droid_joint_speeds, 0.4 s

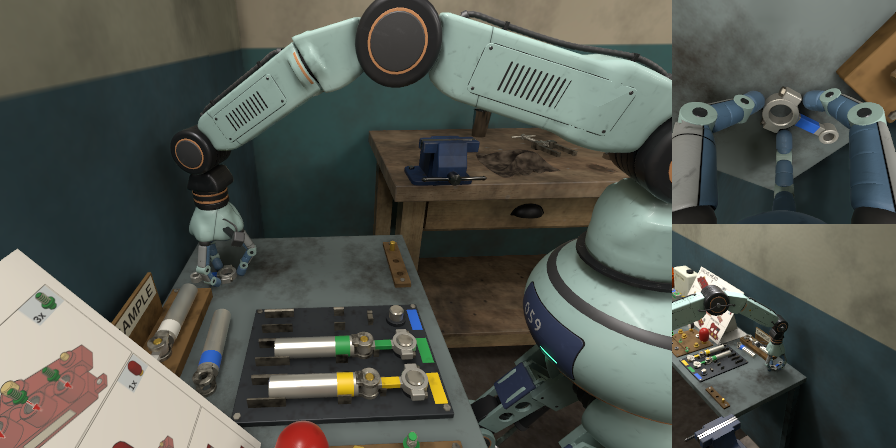R joints 14 58 57 3 56 -24, 624 -163 15, 1 0 -100, 99 15 1, 43, tips 0 -29 147, 26 14 147, -26 15 146. Torso joints 278. Base. Camera 422 414 432, -3 -88 -48, -100 4 -1

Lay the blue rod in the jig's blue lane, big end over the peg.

[0.00, 0.00, 0.00, 0.00, 0.00, 0.00, 0.76, 0.000, 0.001, -0.002, -0.004, 0.001, 0.000, 0.007, -0.005, 0.002, 0.000, 0.000, 0.000, 0.000]
